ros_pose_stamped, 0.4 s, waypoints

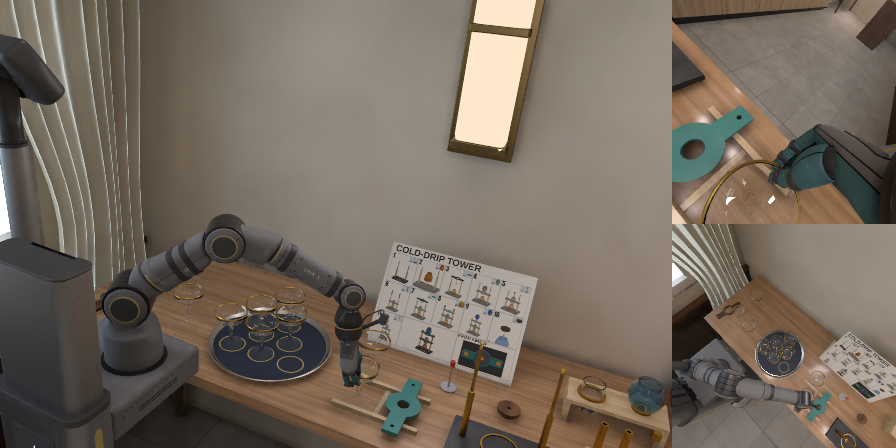R 294 -474 95, 42 -12 -90, -90 -14 -41, 1, tips 13 33 105, 18 47 106, 3 45 106. Base. Camera -781 -857 977, 84 37 -39, 43 -90 8
pose: {position: {x: 0.2942, y: -0.4743, z: 0.0952}, orientation: {x: -0.727, y: 0.649, z: -0.202, w: 0.101}}
gripper: {position: 0.0006}
thumb: {thumb_x: 0.0125, thumb_y: 0.0330, thumb_z: 0.1052}
index: {index_x: 0.0178, index_y: 0.0468, index_z: 0.1056}
middle: {middle_x: 0.0034, middle_y: 0.0455, middle_z: 0.1062}
base: {forward: 0.0000, left: 0.0000, turn_left: 0.000}

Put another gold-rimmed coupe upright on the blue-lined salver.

pose: {position: {x: 0.2958, y: -0.4656, z: 0.1154}, orientation: {x: -0.719, y: 0.636, z: -0.240, w: 0.145}}
gripper: {position: 0.0000}
thumb: {thumb_x: 0.0135, thumb_y: 0.0445, thumb_z: 0.1008}
index: {index_x: 0.0169, index_y: 0.0415, index_z: 0.1031}
middle: {middle_x: 0.0034, middle_y: 0.0411, middle_z: 0.1040}
base: {forward: 0.0001, left: 0.0001, turn_left: 0.000}
